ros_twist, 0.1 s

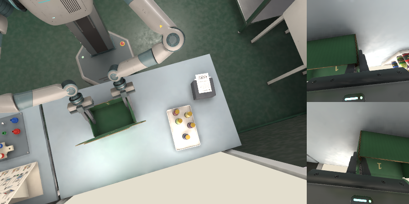R 635 -123 47, 67 0 -74, 1 100 1, 9. L 632 116 31, 67 0 -74, 1 100 1, 9. Base. Camera 798 203 1132, -14 5 -99, 34 94 0

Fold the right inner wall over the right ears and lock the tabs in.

right_twist: {linear: {x: 0.000, y: 0.001, z: 0.000}, angular: {x: -0.03, y: 0.00, z: -0.07}}
right_gripper: {position: 0.006}
left_twist: {linear: {x: 0.000, y: 0.000, z: 0.000}, angular: {x: 0.00, y: 0.00, z: 0.00}}
left_gripper: {position: 0.006}
cmd_vel: {linear: {x: 0.000, y: 0.000}, angular: {z: 0.00}}
